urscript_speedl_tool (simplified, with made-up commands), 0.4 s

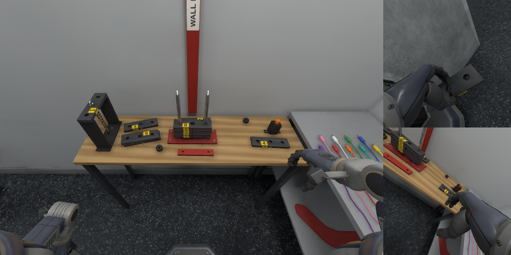R 332 470 231, -1 100 0, 0 0 100, 68, tips 15 5 125, 23 88 126, 6 89 126, -10 40 66, -22 39 59. L -480 798 54, 1 100 0, 40 0 91, 46, tips 15 -17 124, 24 -78 125, 7 -79 125, -10 -43 56, -22 -42 51. Base. Head 0 48. Camera 1420, 0 74 67, 100 0 0

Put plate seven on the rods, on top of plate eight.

right: speedl(in_tool([0.005, 0.019, -0.003, 0.04, 0.16, 0.01]), a=5)
right: rq_move(70)
right: set_thumb([0.000, 0.000, 0.000])
right: set_index([0.000, 0.000, 0.000])
right: set_middle([0.000, 0.000, 0.000])
right: set_ring([0.000, 0.000, 0.000])
right: set_little([0.000, 0.000, 0.000])
left: speedl(in_tool([-0.024, 0.112, -0.126, -0.04, 0.08, 0.53]), a=5)
left: rq_move(172)
left: set_thumb([0.000, 0.000, 0.000])
left: set_index([0.000, 0.000, 0.000])
left: set_middle([0.000, 0.000, 0.000])
left: set_ring([0.000, 0.000, 0.000])
left: set_little([0.000, 0.000, 0.000])
set_base([0.000, 0.000, 0.000])
set_head([0.00, 0.00])
